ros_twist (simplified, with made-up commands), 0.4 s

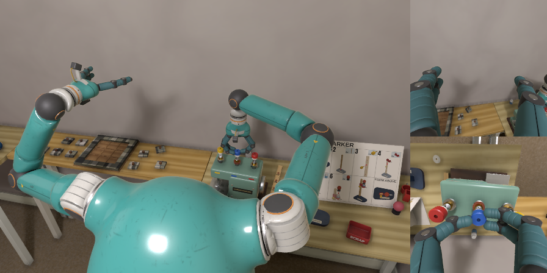R 538 -64 220, 0 0 -100, -7 100 0, 17, tips 0 -18 129, 12 16 131, -12 15 131. L 416 342 567, 98 -17 -7, -17 -99 -2, 126, tips 0 75 145, 12 -74 147, -12 -74 147. Base. Camera -401 -199 985, 78 22 -59, 24 -97 -4

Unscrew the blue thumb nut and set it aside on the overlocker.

right_twist: {linear: {x: 0.001, y: 0.000, z: 0.000}, angular: {x: 0.01, y: 0.02, z: 2.08}}
right_gripper: {position: 0.002}
right_thumb: {thumb_x: 0.000, thumb_y: 0.000, thumb_z: 0.000}
right_index: {index_x: 0.000, index_y: 0.000, index_z: 0.000}
right_middle: {middle_x: 0.000, middle_y: 0.000, middle_z: 0.000}
left_twist: {linear: {x: 0.000, y: 0.000, z: 0.000}, angular: {x: 0.00, y: 0.00, z: 0.00}}
left_gripper: {position: 0.126}
left_thumb: {thumb_x: 0.000, thumb_y: 0.000, thumb_z: 0.000}
left_index: {index_x: 0.000, index_y: 0.000, index_z: 0.000}
left_middle: {middle_x: 0.000, middle_y: 0.000, middle_z: 0.000}
cmd_vel: {linear: {x: 0.000, y: 0.000}, angular: {z: 0.000}}
